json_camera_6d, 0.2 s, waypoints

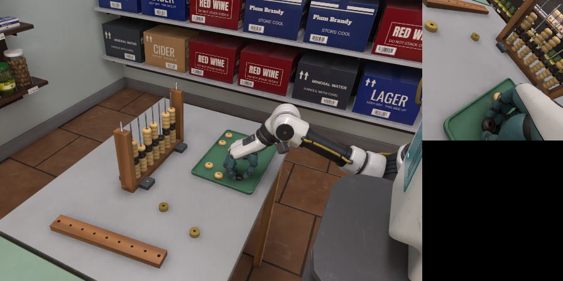R 87 104 972, -5 82 57, -100 -6 0, 18, tips 15 31 124, 21 66 125, 4 64 125, -12 60 122, -28 62 109. Base. Camera 650, 4 -82 -57
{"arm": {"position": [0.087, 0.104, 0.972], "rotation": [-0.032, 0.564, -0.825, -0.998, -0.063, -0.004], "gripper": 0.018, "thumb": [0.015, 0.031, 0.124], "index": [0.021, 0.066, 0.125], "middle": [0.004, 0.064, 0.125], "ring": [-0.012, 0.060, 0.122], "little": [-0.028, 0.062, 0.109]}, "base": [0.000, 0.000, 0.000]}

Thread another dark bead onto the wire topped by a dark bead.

{"arm": {"position": [0.086, 0.089, 0.962], "rotation": [-0.032, 0.564, -0.825, -0.998, -0.062, -0.003], "gripper": 0.004, "thumb": [0.016, 0.042, 0.121], "index": [0.021, 0.059, 0.124], "middle": [0.005, 0.062, 0.124], "ring": [-0.012, 0.060, 0.122], "little": [-0.028, 0.062, 0.109]}, "base": [0.000, 0.000, 0.000]}
